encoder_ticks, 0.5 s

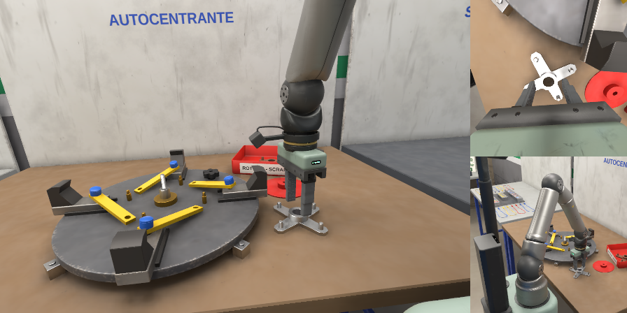R joints -37 31 -15 124 17 27 90, 417 170 44, 0 0 -100, 99 16 -1, 54. Torso joints 554. Camera -4 332 287, 95 -8 -30, -9 -99 -5
1626,2399,1879,3458,2236,2360,3073,54,554

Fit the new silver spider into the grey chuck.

1643,2433,1897,3458,2252,2325,3057,54,554
